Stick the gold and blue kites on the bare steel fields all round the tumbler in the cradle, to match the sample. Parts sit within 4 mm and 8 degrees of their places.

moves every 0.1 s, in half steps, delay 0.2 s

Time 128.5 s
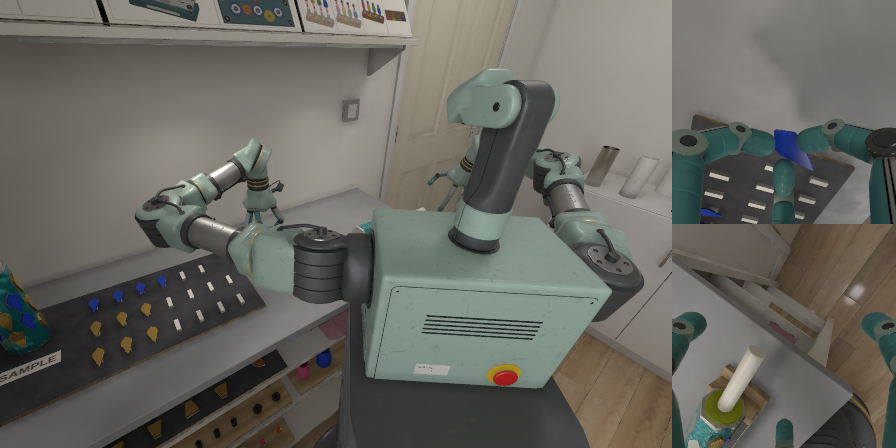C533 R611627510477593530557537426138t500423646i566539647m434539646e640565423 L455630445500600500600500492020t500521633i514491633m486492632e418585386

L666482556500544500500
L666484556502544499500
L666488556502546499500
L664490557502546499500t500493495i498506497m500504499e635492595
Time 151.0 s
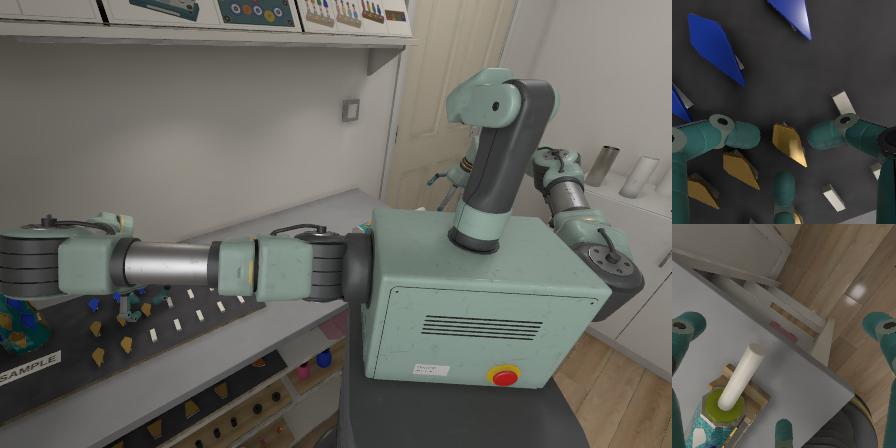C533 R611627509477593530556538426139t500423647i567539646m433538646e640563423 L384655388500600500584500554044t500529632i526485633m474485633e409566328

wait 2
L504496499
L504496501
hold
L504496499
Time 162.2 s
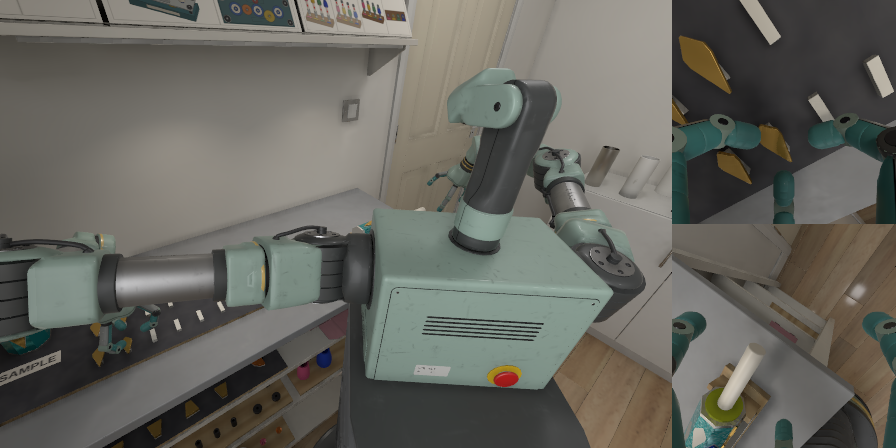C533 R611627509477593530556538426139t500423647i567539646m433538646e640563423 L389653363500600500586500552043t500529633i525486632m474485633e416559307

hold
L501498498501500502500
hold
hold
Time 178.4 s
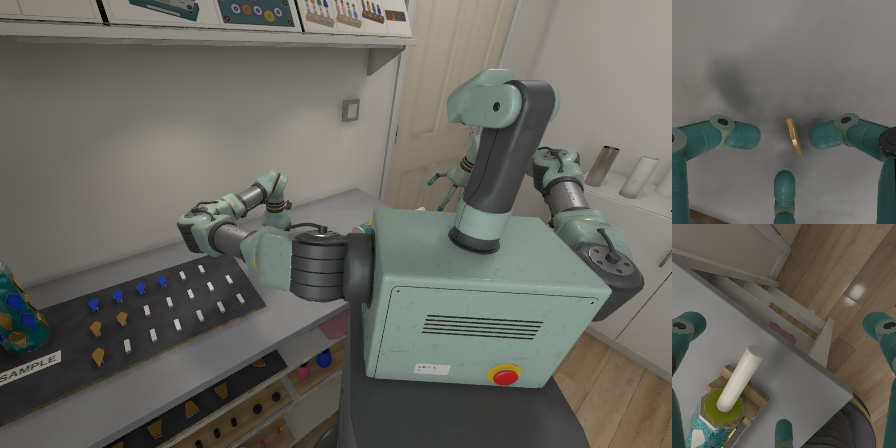C533 R611627510477593530557537427139t500423647i567539646m433538646e639563423 L459658462500600500598500517043t500530632i525486632m474486632e428599397

L487498498
L487496500
hold
L496496501
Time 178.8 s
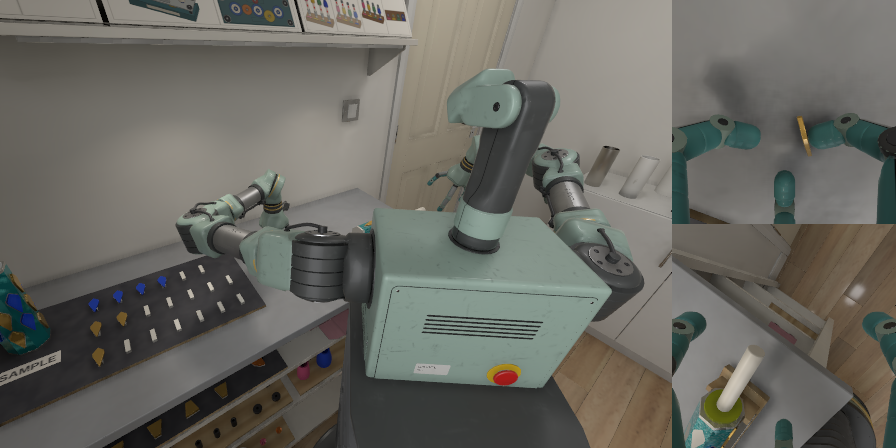C533 R611627510477593530557537427139t500423647i567539646m433538646e639563423 L457658462500600500598500517043t500530632i525486632m474486632e428599397

L507496502
L516496505
hold
L511498503
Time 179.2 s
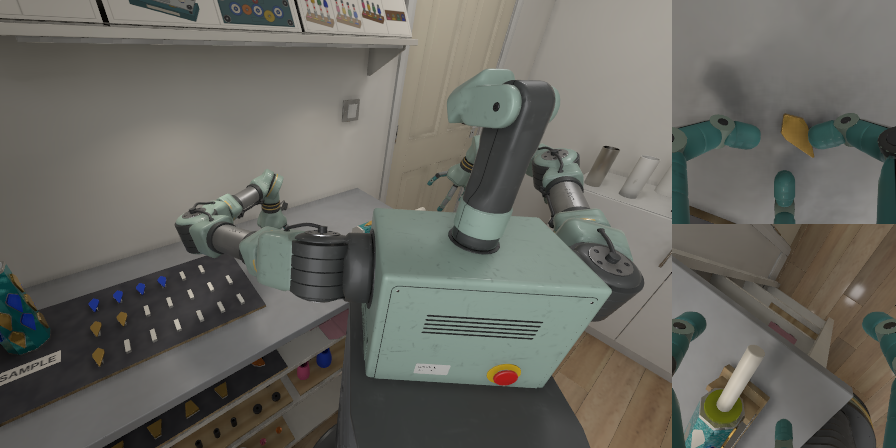C533 R611627510477593530557537427139t500423647i567539646m433538646e639563423 L456658462500600500598500517043t500530632i525486632m474486632e428599397

hold
hold
hold
L505506496500504500500
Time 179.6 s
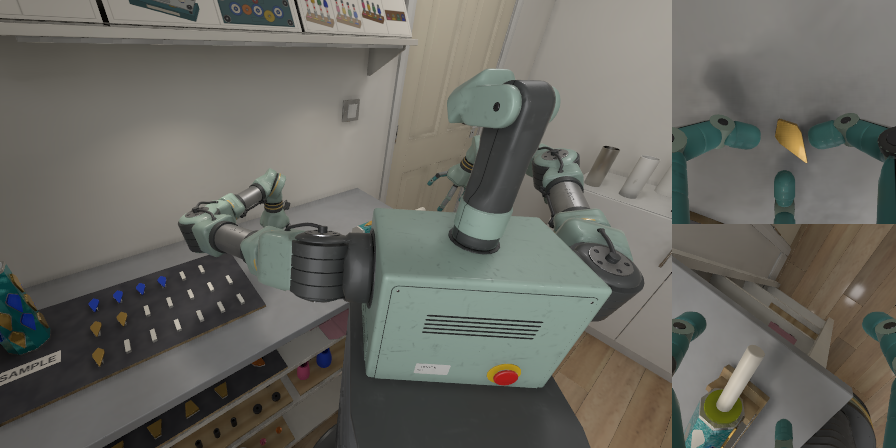C533 R611627510477593530557537427139t500423647i567539646m433538646e639563423 L458658463500600500598500517043t500530632i525486632m474486632e429599398

L508516498500510500500
L508516498
hold
hold
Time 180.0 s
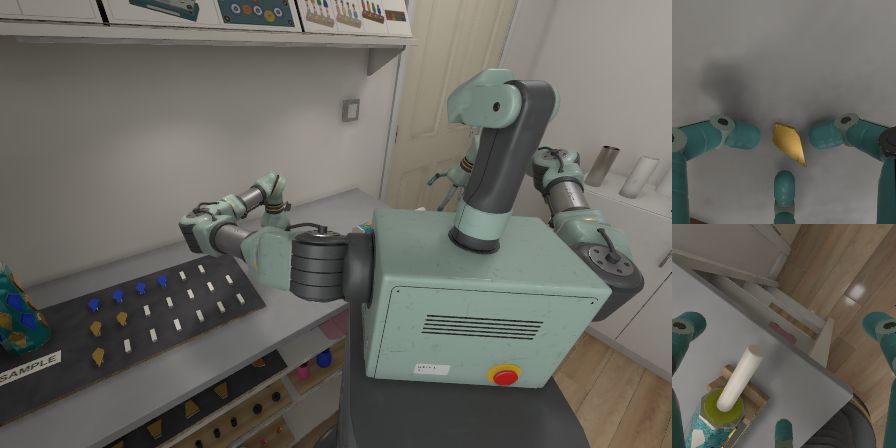C533 R611627510477593530557537427139t500423647i567539646m433538646e639563423 L458660463500600500599500515043t500530632i525486632m474486632e429600398

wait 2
Lt500494500i496502500m504502500
L501498498501500502500
Lt500495500i496502500m504502500
Lt500497500i496502500m504502500
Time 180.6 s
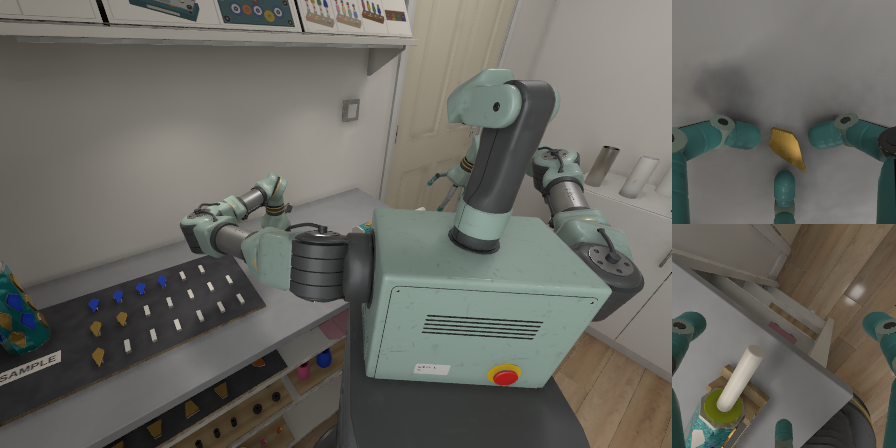C533 R611627510477593530557537427139t500423647i567539646m433538646e639563423 L458661463500600500599500513041t500528632i525486632m475486632e429600398

Lt500498500i496502500m504502500
Lt500498500i496502500m504502500
Lt500497500i496502500m504502500
Lt500497500i496502500m504502500
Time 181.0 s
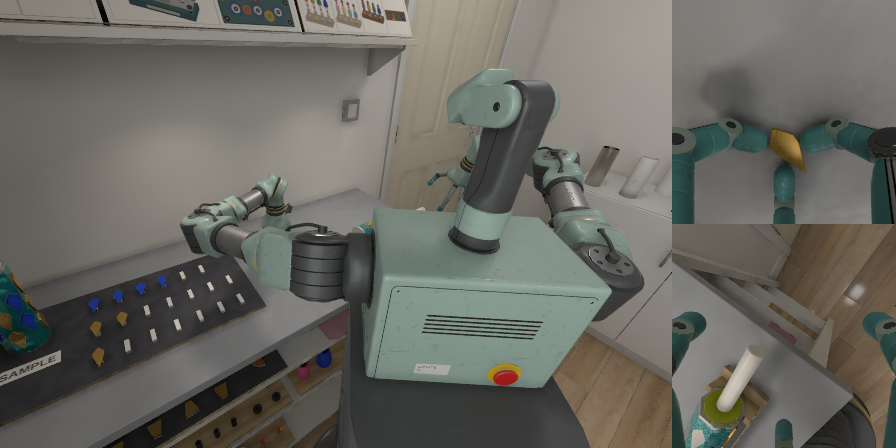C533 R611627510477593530557537427139t500423647i567539646m433538646e639563423 L458661463500600500599500513030t500523632i520489632m480489632e429600398

Lt500496500i496502500m504502500
Lt500496500i496502500m504502500
Lt500500499i499501499m501501499
Lt500498498i496503497m504503497
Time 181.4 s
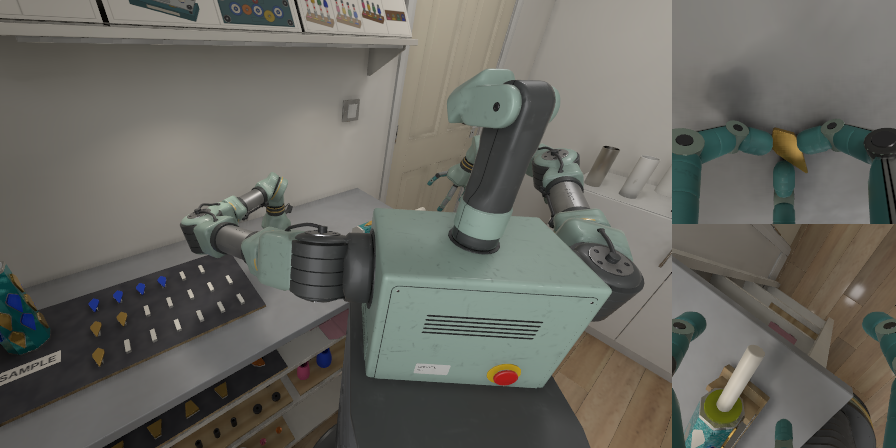C533 R611627510477593530557537427139t500423647i567539646m433538646e639563423 L458661463500600500599500513022t500520633i516490633m484490633e429600398

Lt500497497i494505495m506505495
Lm505504496
hold
hold
Li494504496
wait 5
L506474498500504500500m503505497
L513448500500510500500
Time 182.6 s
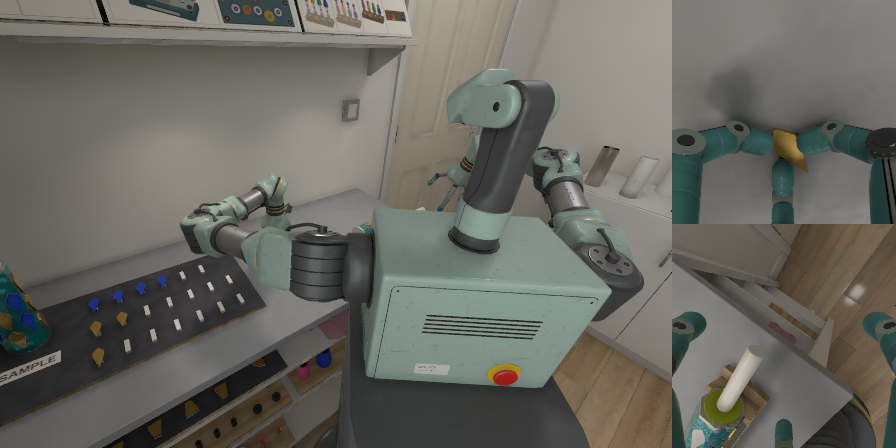C533 R611627510477593530557537427139t500423647i567539646m433538646e639563423 L458661463500600500599500513021t500520632i515491633m485490632e429600398

L533416505500520500500
L558396512500530500500
L589392519500540500500
L614396526500546500500
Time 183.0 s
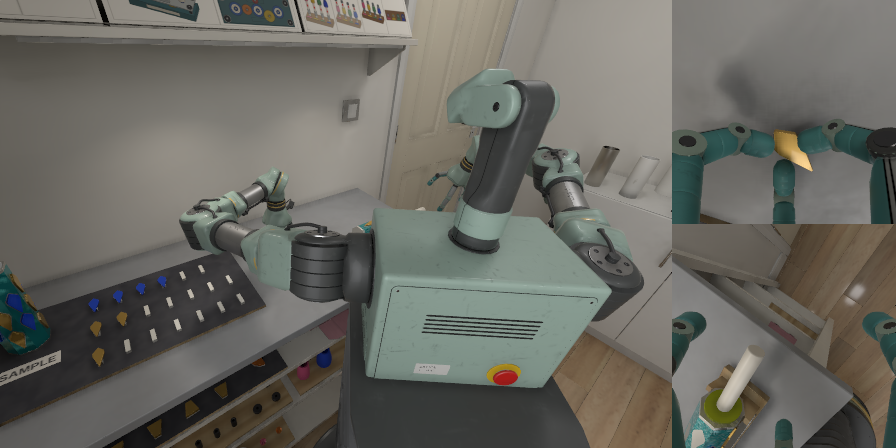C533 R611627510477593530557537427139t500423647i567539646m433538646e639563423 L460655463500600500600500508020t500521632i514491632m485492632e429597399

L635410530500548500500i497505497e579456582
R501498496 L645422531500548500500e593462585
L652436533500548500500
L657448534500548500500
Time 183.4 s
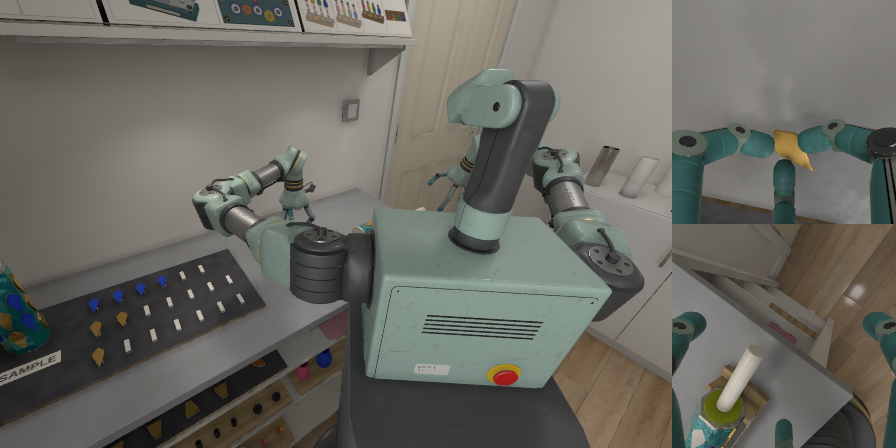C533 R611627510477593530557537427139t500423647i567539646m433538646e639563423 L476639468500600500599500485020t500521633i514491632m485492632e437588409

L659456535500548500500
L661462535500548500500
L661470535500548500500e647472564
L661476535502548499500e652480554
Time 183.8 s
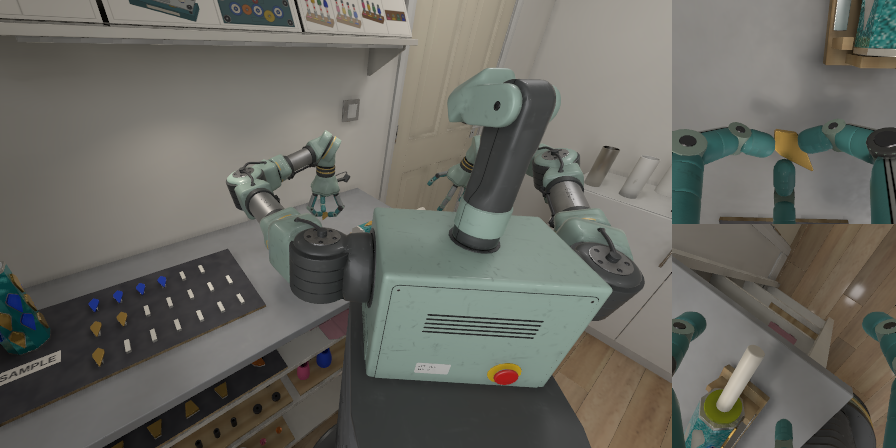C533 R611627510477593530557537427139t500423647i567539646m433538646e639563423 L501630474500600500591500459020t500521633i514491632m485492631e453582422

L661484535502548499500
L661490535502550499500i498505497m502503499
L663498534502550499500
L659508533502548499500
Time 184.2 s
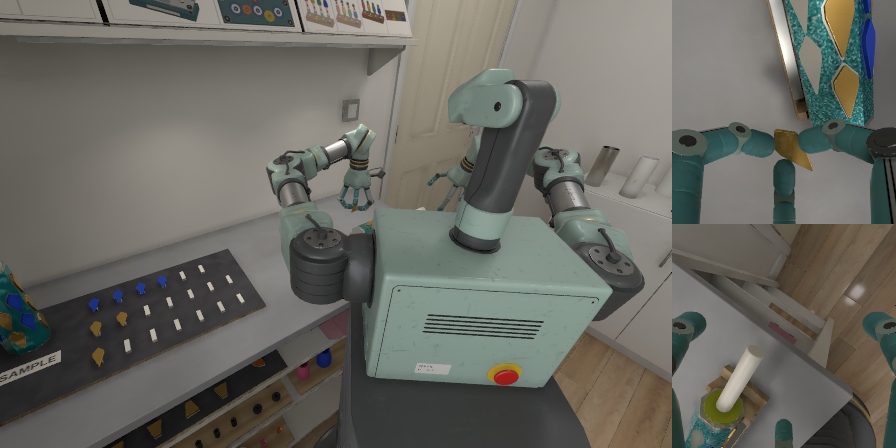C533 R611627510477593530557537427139t500423647i567539646m433538646e639563423 L527626480500600500577500436020t500521633i514491632m485492631e477578432

L640520528502544499500
L611532522502536499500
L569528514502524499500
hold
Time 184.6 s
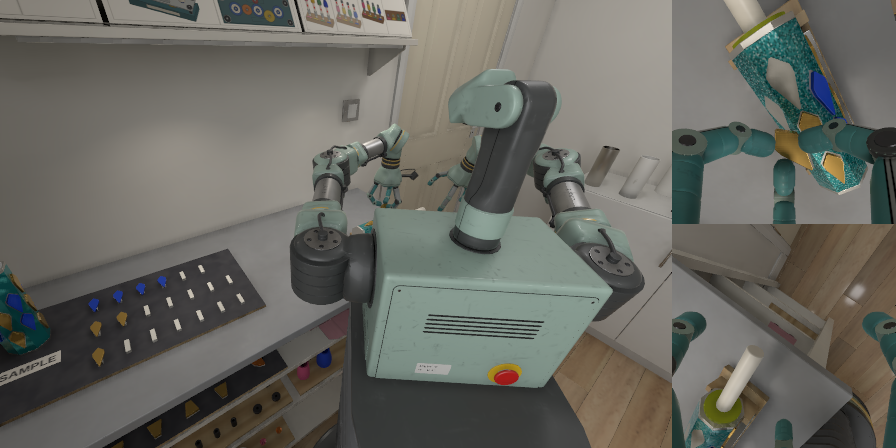C533 R612627510477593530557537427139t500423647i567539646m433538646e640563423 L553627486500600499557500418020t500521633i514492632m486492632e505574434

hold
hold
hold
Li498505498m501504499
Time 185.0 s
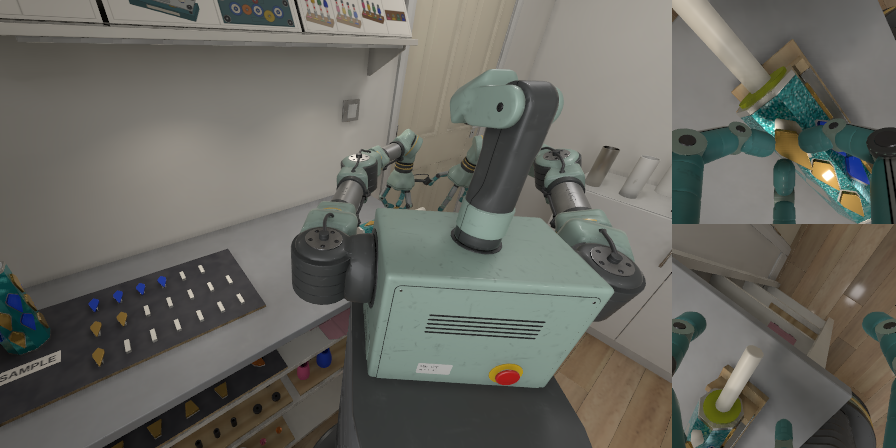C533 R612627510477593530557537427139t500423647i567539646m433538646e639563423 L562631489500600500548500412020t500521633i514492632m486492632e519575432

hold
L498498492
L495498491
L493498492t500494496
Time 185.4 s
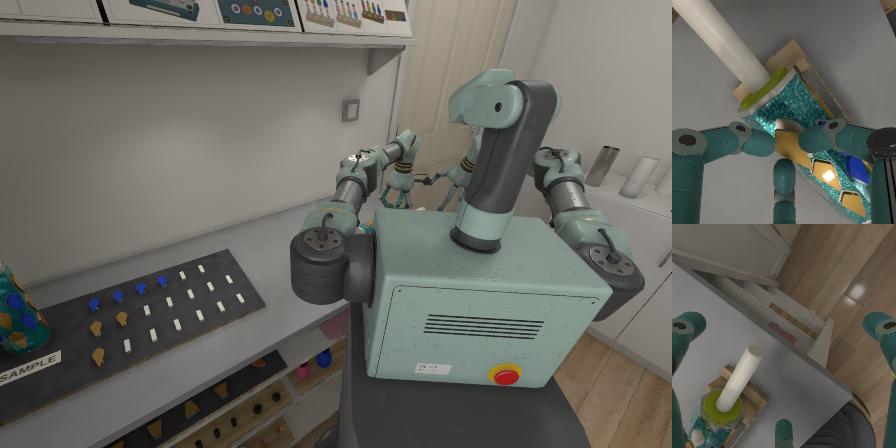C533 R612627510477593530557537427139t500423647i567539646m433538646e639563423 L562631489500600500548500412020t500521633i514492632m486492632e519575432

hold
hold
hold
L496510495500502500500
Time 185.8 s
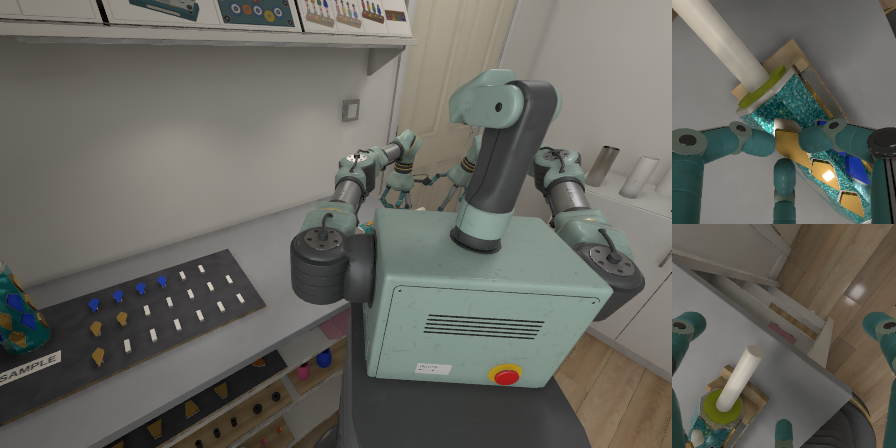C533 R612627510477593530557537427139t500423647i567539646m433538646e640563423 L562631489500600500548500412020t500522633i514492632m486492632e518575432

L496522495500504500500
L496528495
L496526495
L496516495
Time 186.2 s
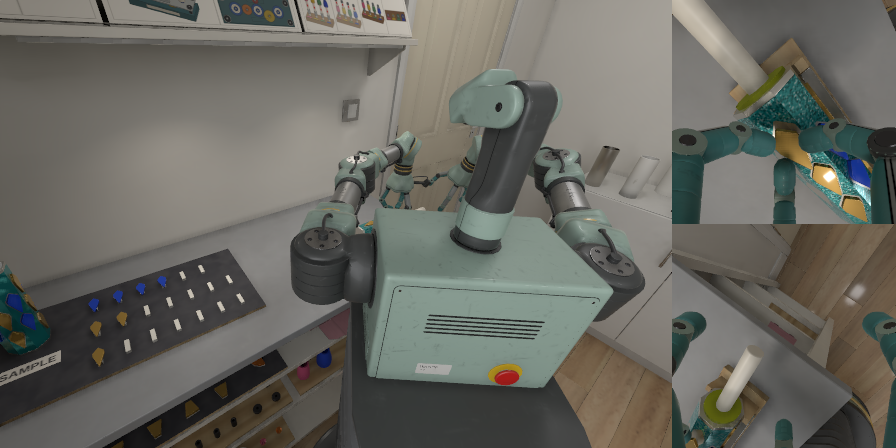C533 R612627510477593530557537427139t500423647i567539646m433538646e640563423 L562633489500600500547500412020t500522633i514492632m486492632e518576432

hold
hold
hold
L496504495t500495498i498503499m501503499
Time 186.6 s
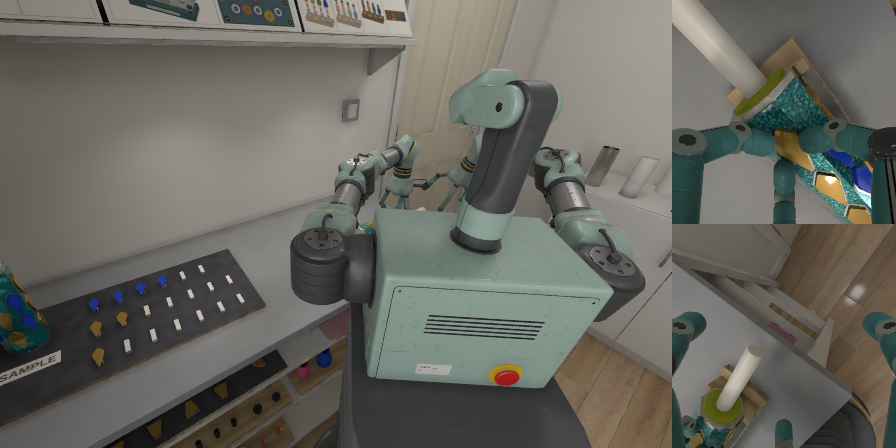C533 R612627510477593530557537427139t500423647i567539646m433538646e639563423 L562635489500600500546500411021t500521632i515492632m485492632e518578432

L496502495t500498500i499501500m500501500
L496500495t500501500i501500500m499500500
L496496495t500503500i502499500m498499500
L496488495t500504500i503498500m497498500
L494478494t500505500i504497500m496497500
L477470486500496500500t500507500i509495500m491494500
R493494492 L456466478500492500500t500505500e437496513
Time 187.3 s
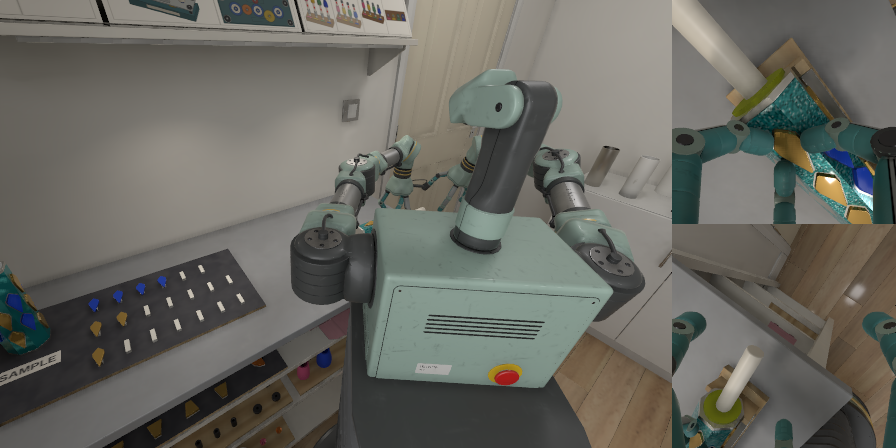C533 R612627510477593530557537427139t500423647i567539646m433538646e639563423 L562636489500600500546500411025t500524632i516491632m484491632e518578432

R472490477497500497500 L422470465500484500500t500502501e390504515
R445484463494500494500e491494505 L399474456499476498500i503498501e361512511
R414480445489500491500e471458502 L372482445499468498500e341516500
R389478431484500488500e450448507 L355484437499462498500e331518489
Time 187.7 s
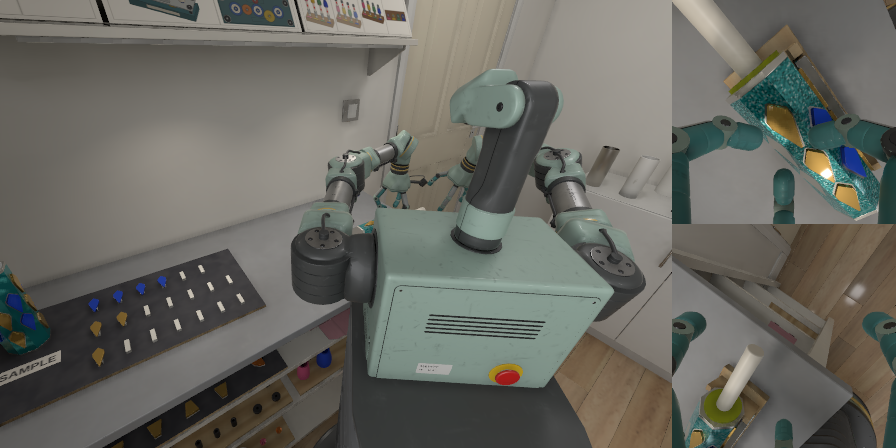C533 R611627509477593529557537426139t500423647i567539646m433538646e640562423 L557631486500600500549500413042t500530632i524486632m476486632e508577434

R374482421478500484500 L344490433500460500500e329522473
R364488418476502482500 L336494429498458501500
R362496419475502480500 L334496429498458501500
R363502421475500480500 L334500429498458501500
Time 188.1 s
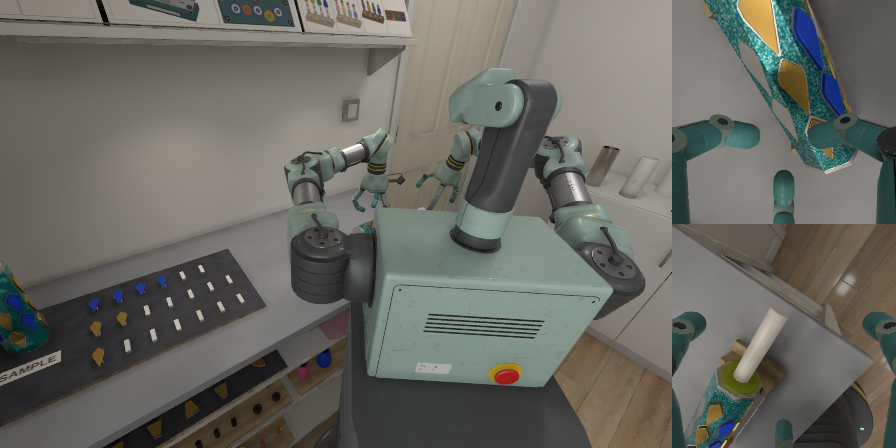C533 R595624500483596522559528424139t500423647i567539646m433538646e635554423 L535629477500600501565500424043t500529633i525485633m475485632e480579432

R363508421476500482500 L337502431498458501500
R363514422476500482500 L337504431498458501500e362516417
R375528427476500484500 L339504430498456501500e372516409
R390544435478500484500 L339506430498456501500e380516401
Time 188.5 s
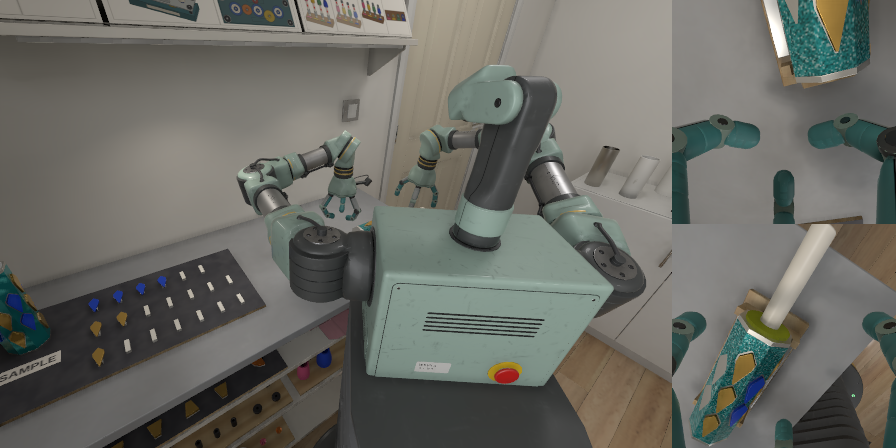C533 R573625487494599509560511421139t500423647i567539646m433538646e618549425 L508629466500600501581500441043t500529633i526485633m475485632e454582422

R423542452484500488500 L339506430498458501500e388512392
R458528471 L340508429498458501500
R485510486 L374506442499466502500
L424502463
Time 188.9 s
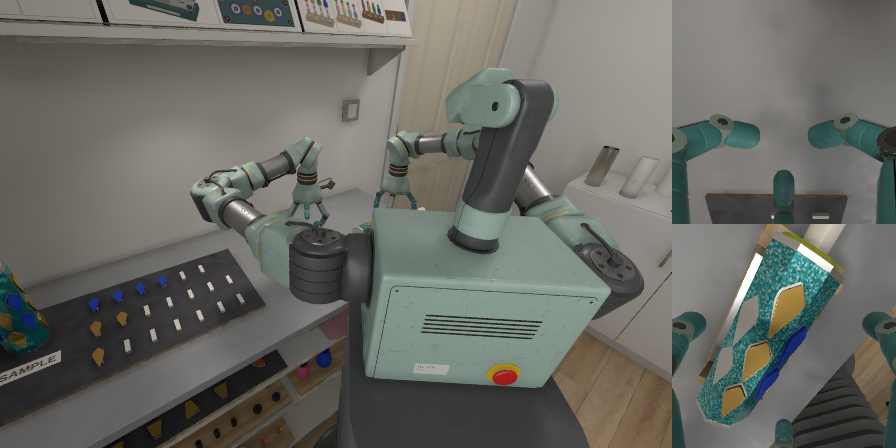C533 R555631476503600496561495421139t500423647i567539646m433538646e599553427 L481630455501600500593499463043t500529633i526485633m475485632e433584406

hold
hold
hold
L499498498500500500500
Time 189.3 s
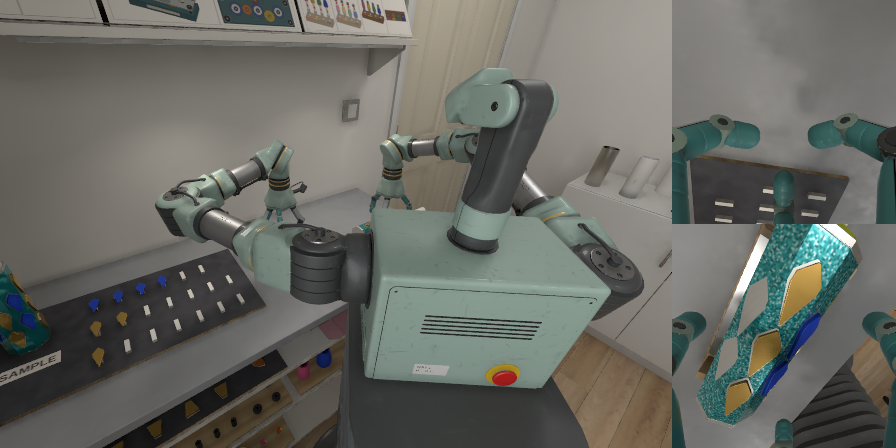C533 R552632474504600495560493421139t500423647i567539646m433538646e596554427 L465631448500600500597500477043t500529633i526485633m475485632e423584394

hold
hold
hold
hold
